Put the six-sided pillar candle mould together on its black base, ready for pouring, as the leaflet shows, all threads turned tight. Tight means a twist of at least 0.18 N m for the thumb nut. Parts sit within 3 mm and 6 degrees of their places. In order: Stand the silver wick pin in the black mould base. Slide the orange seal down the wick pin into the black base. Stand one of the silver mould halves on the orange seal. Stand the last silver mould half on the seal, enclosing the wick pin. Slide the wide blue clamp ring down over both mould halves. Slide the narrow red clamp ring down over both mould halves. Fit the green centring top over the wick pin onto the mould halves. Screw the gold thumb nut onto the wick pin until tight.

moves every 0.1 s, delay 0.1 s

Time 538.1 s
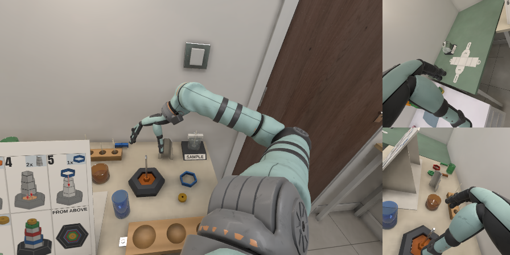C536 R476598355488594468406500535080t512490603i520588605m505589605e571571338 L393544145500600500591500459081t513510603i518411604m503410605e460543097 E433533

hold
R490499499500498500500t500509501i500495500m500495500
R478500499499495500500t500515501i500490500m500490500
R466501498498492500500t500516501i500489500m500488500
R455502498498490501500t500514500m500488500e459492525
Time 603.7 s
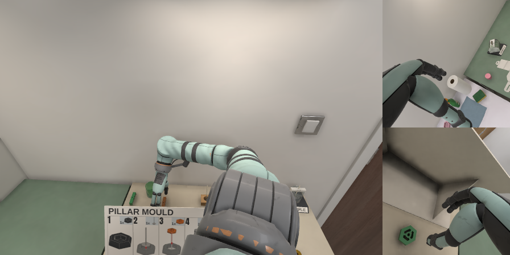C533 R470656361500600500463500407054t513506605i520572605m505573605e535591349 L377547151500600500592500460081t513510603i518411604m503410605e443547103 E433533

Re497474513
hold
hold
hold
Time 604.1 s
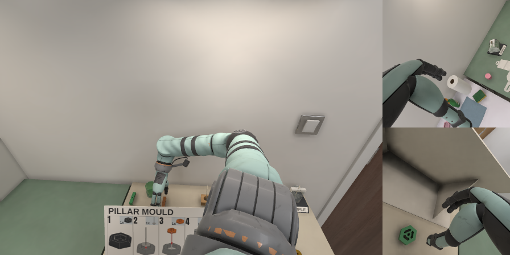C533 R470656361500600500463500407054t513506605i520572605m505573605e534584352 L377547151500600500592500460081t513510603i518411604m503410605e443546103 E433533

hold
R501508500
R501520500
R500531500
R499538500
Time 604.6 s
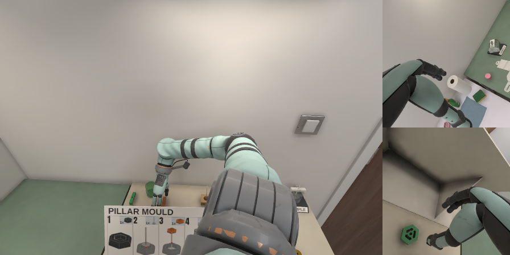C533 R470662361500600500463500407054t513506605i520572605m505573605e532590351 L377547151500600500592500460081t513510603i518411604m503410605e443546103 E433533

R499541500
R500538500
R501529499
R500518499501501500500
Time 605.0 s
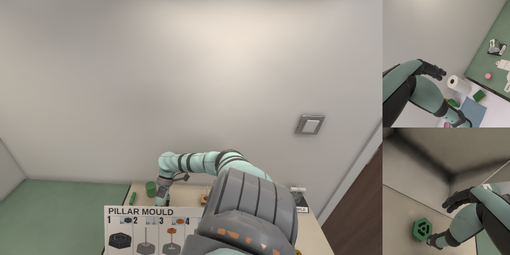C533 R470680361500600499463499407054t513506605i520572605m505573605e524600346 L377547151500600500592500460081t513510603i518411604m503410605e443546103 E433533

R501508500
hold
hold
hold
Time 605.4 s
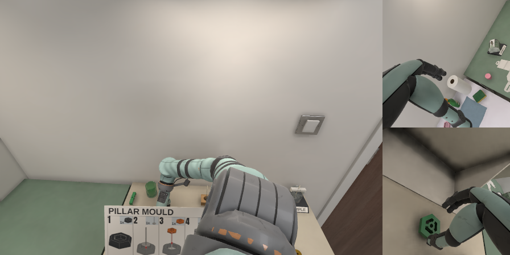C533 R470683361500600500462500407054t513506605i520572605m505573605e523601345 L377547151500600500592500460081t513510603i518411604m503410605e443546103 E433533

R500504500
R499510501
R499513501
R499514500t500503500i500497500m500497500
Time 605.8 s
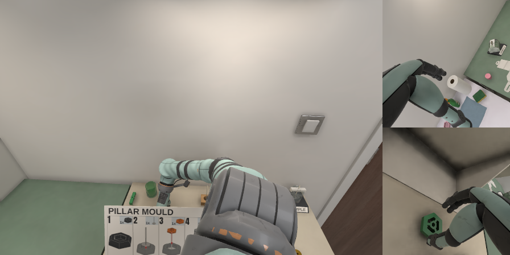C533 R470686362500600500462500407054t513506605i520572605m505573605e520604344 L377547151500600500592500460081t513510603i518411604m503410605e443546103 E433533

R499512500t500505500i500495500m500495500
R500509500m500495500
R501505500t500505500i500495500m500495500
Rt500504500i500495500m500495500
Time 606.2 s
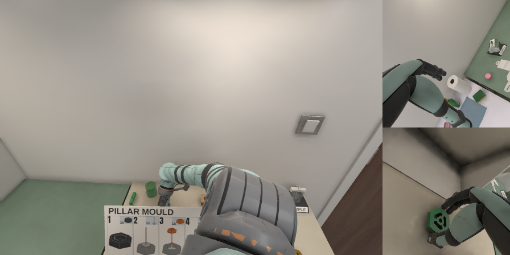C533 R470692361500600500462500408045t513510605i520568605m505568605e516606342 L377547151500600500592500460081t513510603i518411604m503410605e443546103 E433533

Rt500504500i500495500m500495500
Rt500504500i500495500m500495500
Rt500501500i500499500m500499500
Rt500507499i500497499m500497499
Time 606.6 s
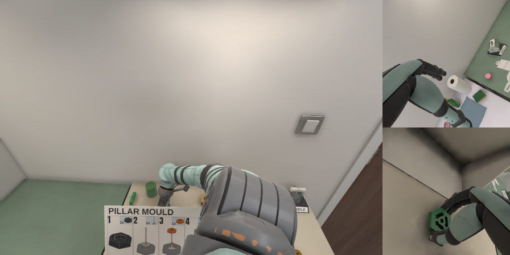C533 R470692362500600500462500407039t513512605i520564606m505564606e516606342 L377547151500600500592500460081t513510603i518411604m503410605e443546103 E433533

Rt501514498i499495499m500495498
Rt501518497i499492499m500492498
Rt501516497
Rt501517497i499491499m500491498
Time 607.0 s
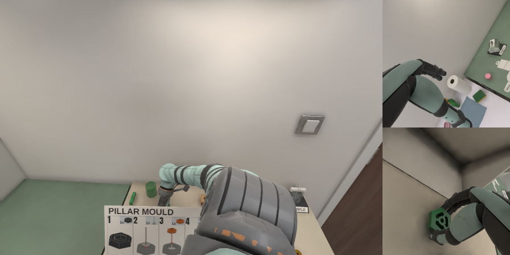C533 R470692362500600500462500407037t513514604i520564605m505564605e516606342 L377547151500600500592500460081t513510603i518411604m503410605e443546103 E433533

hold
hold
R500489500
R500478500
R502466500e524480513
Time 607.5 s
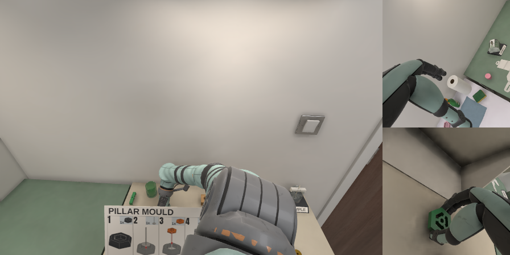C533 R470689362500600500462500407037t513514605i520563606m506563605e520604343 L377547151500600500592500460081t513510603i518411604m503410605e443546103 E433533

R503456500
R508452499499502500500
R516453500499503500500
R528460500499505500500
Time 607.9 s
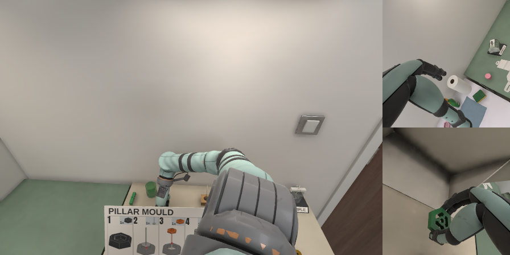C533 R472671361500600501460501408037t513514605i520563606m506563605e534591349 L377547151500600500592500460081t513510603i518411604m503410605e443547103 E433533

R539469500499508500500
R546478500499510500500
R549485500499510501500
R550488500499511501500
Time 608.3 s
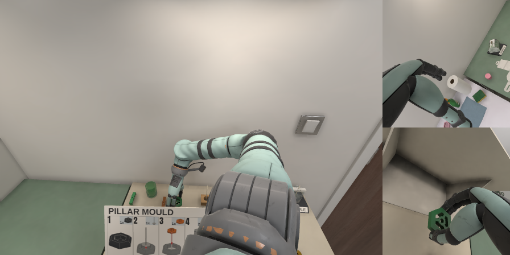C533 R492658361499600500448500415037t513514605i520563606m506563605e552577347 L377547151500600500592500460081t513510603i518411604m503410605e443547103 E433533

R551489499500511500500e534470487
R550490498500510499500e532473484
R549491497499510499500e535488475
R549492496499511500500e539502465
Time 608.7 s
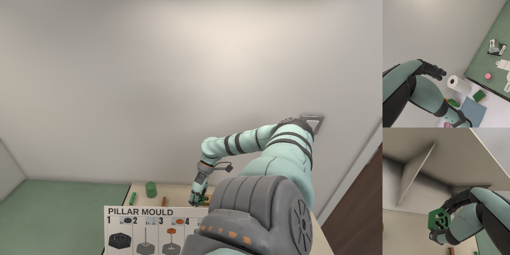C533 R511655360500600500436500423037t513514605i520563606m506563605e567567339 L377547151500600500592500460081t513510603i518411604m503410605e443547103 E433533

R551493494500511500500e538507460
R551494492500511500500e534511457
R550495491500511499500e530514453
R550496489500510499500e524517453
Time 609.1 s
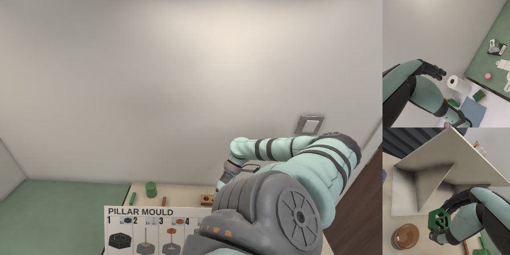C533 R533652357499600500424499435037t513514605i520563606m506563605e582571320 L377547151500600500592500460081t513510603i518411604m503410605e442547103 E433533

R550497488500510499500e518518455
R548497488500511499500e513518456
R547498488500511500500e508519460
R543502489499510500500e502520467
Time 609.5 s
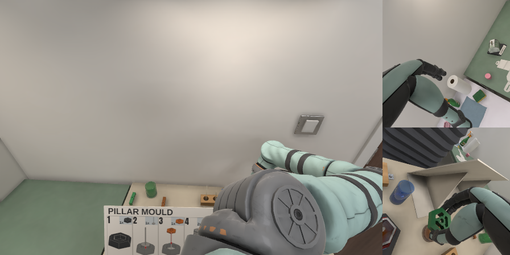C533 R555650352499600501415500448037t513514605i520563606m506563605e588579300 L377547151500600500592500460081t513510603i518411604m503410605e442547103 E433533

R536506490499508499500e498520476
R522511494499505499500e494522486
R508515498e491523494
R501511500
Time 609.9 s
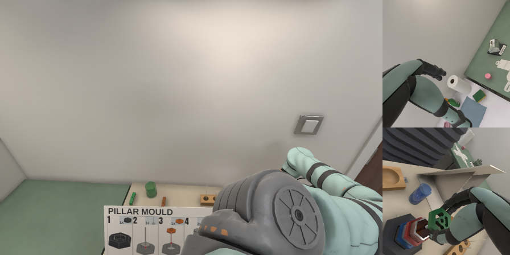C533 R568653348499600500410499457037t513514605i520563606m506563605e586588294 L377547151500600500592500460081t513510603i518411604m503410605e442546104 E433533

hold
hold
hold
hold
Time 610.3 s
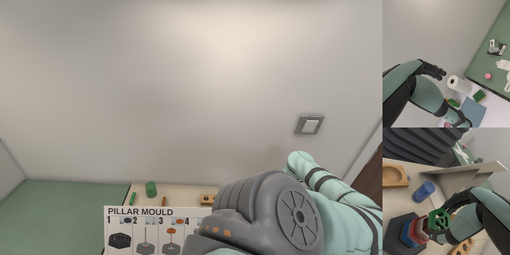C533 R568656348500600500410500457037t513514605i520563606m506563605e586589293 L377547151500600500592500460081t513510603i518411604m503410605e442546103 E433533

hold
R498499501
hold
R498499501
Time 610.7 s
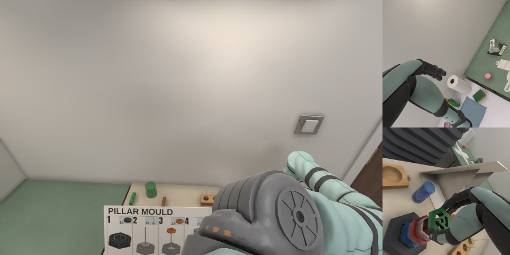C533 R568656348500600500410500457037t513514605i520563606m506563605e585589294 L377547151500600500592500460081t513510603i518411604m503410605e442546104 E433533

hold
hold
hold
R498502501500501500500
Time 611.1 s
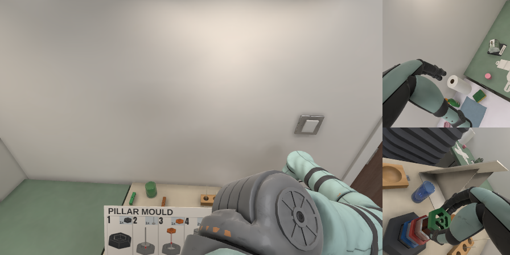C533 R568656348500600500410500457037t513514605i520563606m506563605e585589294 L377547151500600500592500460081t513510603i518411604m503410605e442546104 E433533

R497505501500502500500
R498508501
R499510500
R499511500
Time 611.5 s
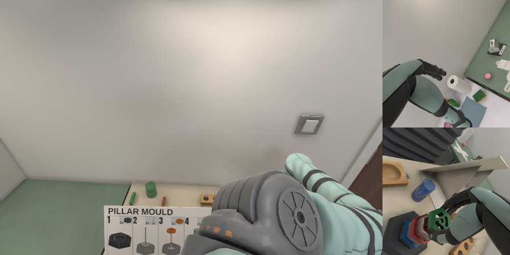C533 R567659348500600500409499458037t513514605i520563606m506563605e584591294 L377547151500600500592500460081t513510603i518411604m503410605e442546104 E433533

R499511500
R499509501
R499507501
R499504500
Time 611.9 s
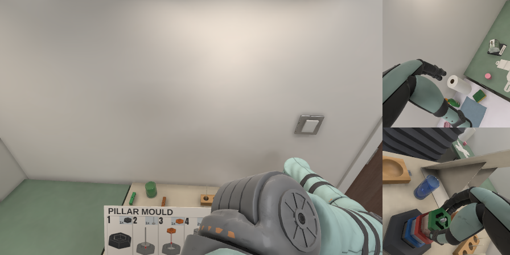C533 R567664348499600500409499458037t513514605i520563606m506563605e582594295 L377547151500600500592500460081t513510603i518411604m503410605e442546103 E433533

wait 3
Rt501513498i500493499m499494499
Rt500504500i500498500m500498500
Rt500499500i500501500m500501500
R500499501t500499500
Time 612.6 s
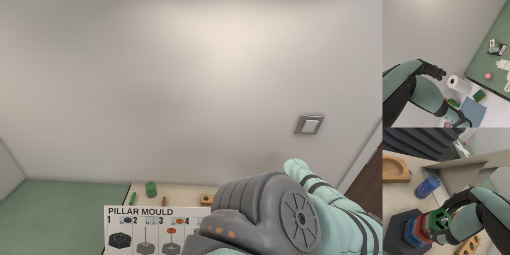C533 R568664348500600500409500458040t512512605i520565606m505565606e582594295 L377547151500600500592500460081t513510603i518411604m503410605e442547104 E433533

Rt500498500i500502500m500502500
Rt500498500i500503500m500502500
R499499501t500495500i500507500m500506500
R499497501t500496500i500505500
R499491500t500498500
R499485500
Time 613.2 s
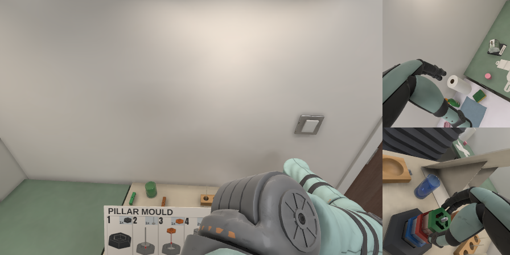C533 R567663348500600500409500458050t512508605i520570606m506570606e583593294 L377547151500600500592500460081t513510603i518411604m503410605e442546103 E433533

R499477500
R499472500e507489494
R499478500e503496495
R499487501e500501497
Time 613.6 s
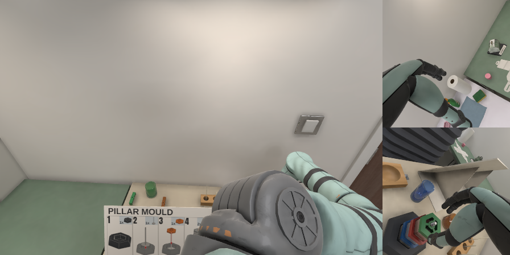C533 R568653348500600500409500458050t512508605i520570606m506571606e585589292 L377547151500600500592500460081t513510603i518411604m503410605e442546104 E433533

R499494501e500500499
R499498501
hold
hold
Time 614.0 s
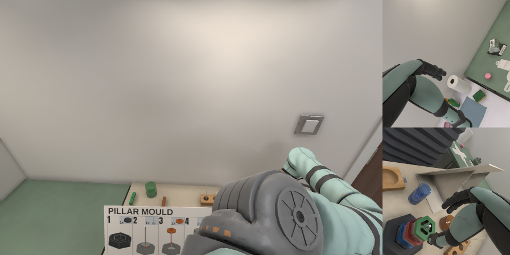C533 R567652348500600500409500458050t512508605i520570606m506571606e585589292 L377547151500600500592500460081t513510603i518411604m503410605e442547104 E433533

hold
B493498496
B482495488
B470491480
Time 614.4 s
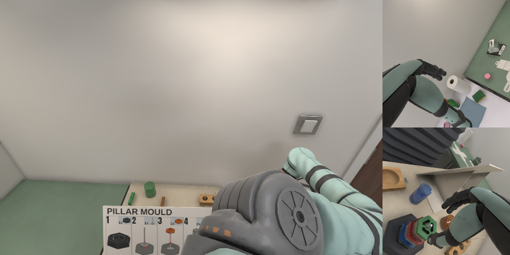C533 R569651348500600500409500458050t512508605i520570606m506571606e589589292 L377548151500600500592499460081t513510603i518411604m503410605e445547103 E433533

B459489473
B450487468
B445485465
B443484463
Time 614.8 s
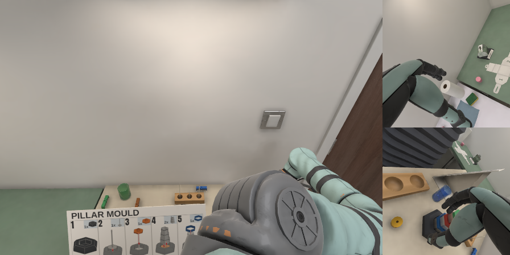C533 R568652348500600500409500458050t512508605i520570606m506571606e586589292 L378547151500600500592500460081t513510603i518411604m503410605e443547103 E433533

B444485463
B448487466
B455488470
B464490476
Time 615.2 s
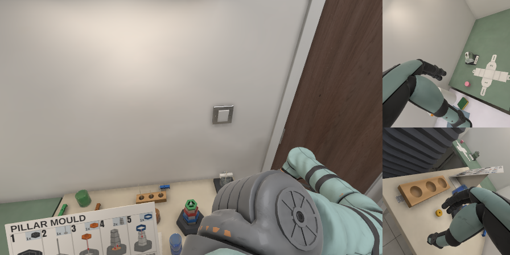C533 R566652349499600500409499458050t512508605i520570606m506571606e584589292 L376546151499600500592500460081t513510603i518411604m503410605e440546104 E433533

B476493484
B488497492
hold
hold
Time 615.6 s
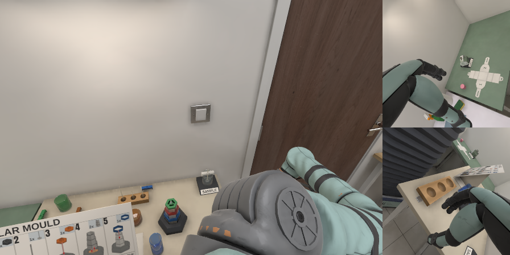C533 R566652349499600500409499458050t512508605i520570606m506571606e584589293 L376547152500600500592500460081t513510603i518411604m503410605e440546104 E433533

hold
hold
hold
hold
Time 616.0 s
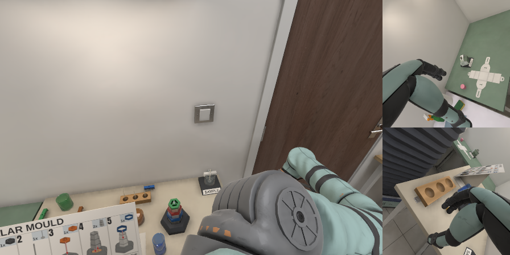C533 R568652348500600500409500458050t512508605i520570606m506571606e586589292 L377547151500600500592500460081t513510603i518411604m503410605e443547103 E433533

hold
hold
hold
R488503501500499500500t500501500m500499500
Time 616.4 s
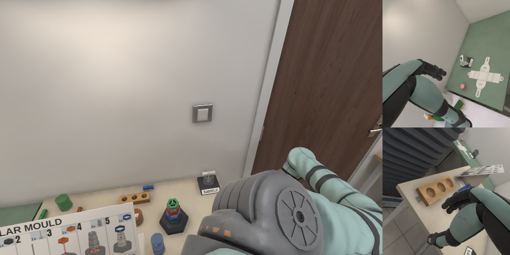C533 R567652348500600500409500458050t512508605i520570606m506571606e585589292 L377547151500600500592500460081t513510603i518411604m503410605e442546104 E433533

R478508500500498500500t500502500
R468513500500498500500t501507499i500497499m500496499
R459517501500497500500t501500500i500500499m500499500
R454519501500496500500t500506500i500497500m500496500
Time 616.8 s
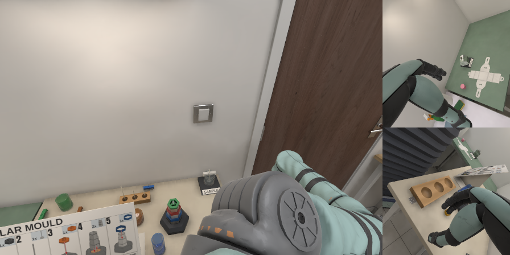C533 R554658349500600500411500455044t513512604i520569605m506568605e582595294 L377547151500600500592500460081t513510603i518411604m503410605e442547104 E433533

R452519501500496500500t500499500m500499500
R451519501500496500500e480524508
R451520501500496500500t500499500e477525509
R451520500500496500500e476523510
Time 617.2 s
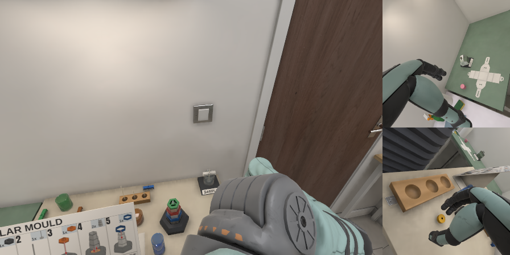C533 R533667349500600500414500449043t513512604i520567605m505567605e573605298 L377547151500600500592500460081t513510603i518411604m503410605e442547103 E433533

R452520500500497500500e475522511
R457523501500497500500e473522510
R465527501500497500500
R478525500
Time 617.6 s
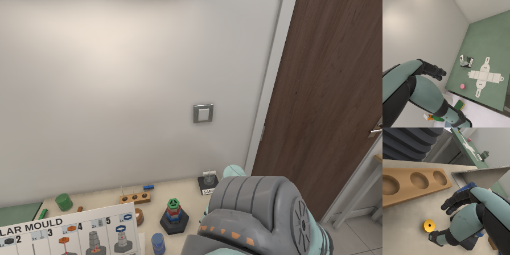C533 R515678350500600499417500445043t513512604i520567605m505567605e562615303 L377547151500600500592500460081t513510603i518411604m503410605e443547103 E433533

R491519500501499500500
R498510500
hold
hold
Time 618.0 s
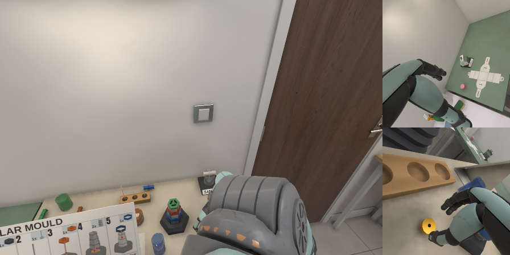C533 R512683349500600500417500444043t513512604i520567605m505567605e558617303 L377547151500600500592500460081t513510603i518411604m503410605e443547103 E433533

R500499501
hold
R500500501
R501505501500501500500
R501510500
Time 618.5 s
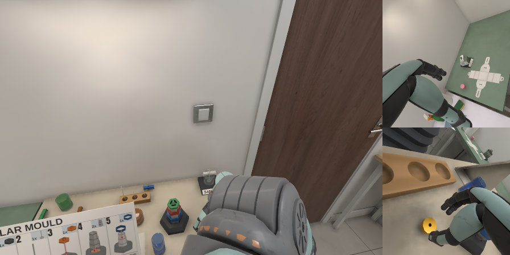C533 R513685350500600500417500445043t513512604i520567605m505567605e558618303 L377547151500600500592500460081t513510603i518411604m503410605e443547103 E433533

R500513500500501500500
R501514501500502500500t500503500i500497500m500497500
R501513501t500505500i500495500m500495500
R500510500i500495500
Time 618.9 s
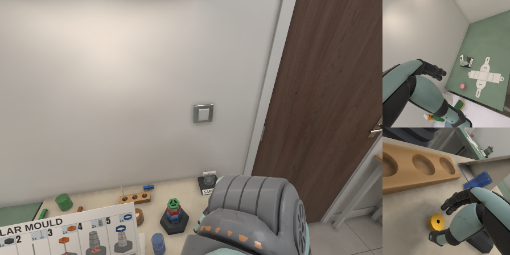C533 R513692350500600500416500446037t513515605i520564606m505564605e554619303 L377547151500600500592500460081t513510603i518411604m503410605e443547103 E433533

R500505500t500505500i500495500m500495500
Rt500504500i500494500m500495500
Rt500504500i500494500m500495500
Rt500504500i500494500m500495500
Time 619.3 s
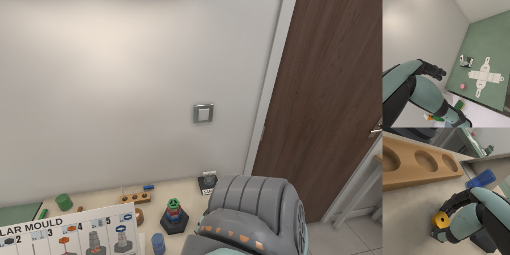C533 R513692350500600500416500446027t513519605i520558606m505559605e554620303 L377547151500600500592500460081t513510603i518411604m503410605e443547103 E433533

Rt500504500m500495500
Rt500499500i500499500m500495500
Rt500503499i500497499m500499500
Rt500509498i499495499m500498499
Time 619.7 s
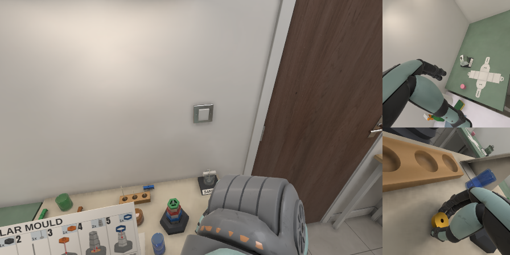C533 R513692350500600500416500446025t513518605i520556606m505556606e554620303 L377547151500600500592500460081t513510603i518411604m503410605e443547103 E433533

Rt501513497i499494498m500498498
R499499501
Rt501511498m500496499
Ri499493499
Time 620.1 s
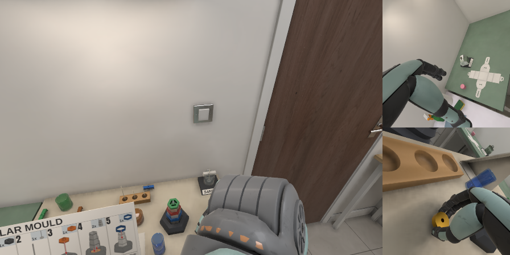C533 R513692350500600500416500446023t513520604i520556605m505556605e554620303 L377547151500600500592500460081t513510603i518411604m503410605e443547103 E433533

Rm500495499
hold
R501499500
hold
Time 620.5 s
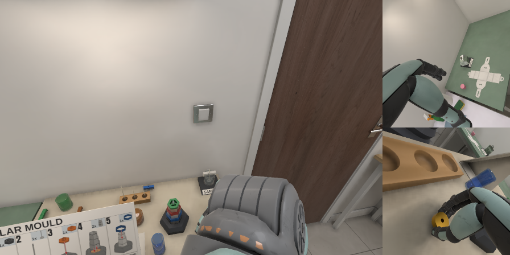C533 R513692350500600500416500446023t513520605i520556606m506556605e554620303 L377547151500600500592500460081t513510603i518411604m503410605e443547103 E433533

hold
hold
R500489500
R500478500
R500467500e515491498
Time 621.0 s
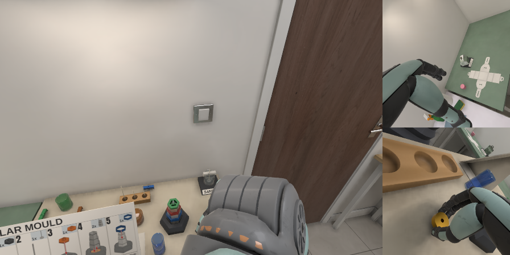C533 R513689349500600500416501446023t513520605i520556606m506556605e557618303 L377547151500600500592500460081t513510603i518411604m503410605e443546103 E433533

R499457501t502513497i499493498e518487500 L500499500
R497452501499499500500t502514497i499492498m499495498e520483506
R492452503499497500500t502515496i499492497
R479459508499492500500
